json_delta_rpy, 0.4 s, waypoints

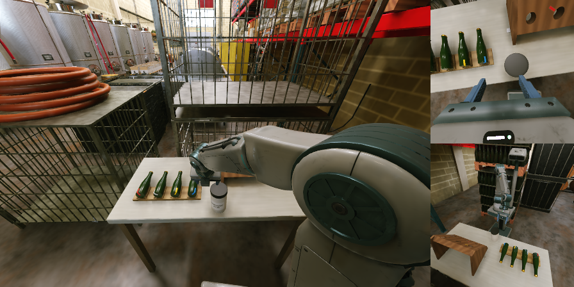R 447 236 1041, 41 4 -91, 5 -100 -2, 73. Base. Camera 12 159 1523, 83 8 -55, 10 -100 0

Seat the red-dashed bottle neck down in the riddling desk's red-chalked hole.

{"arm": {"position": {"x": 13.2, "y": 144.0, "z": -49.4}, "rotation": {"roll": 0.5, "pitch": -11.7, "yaw": 1.4}}}
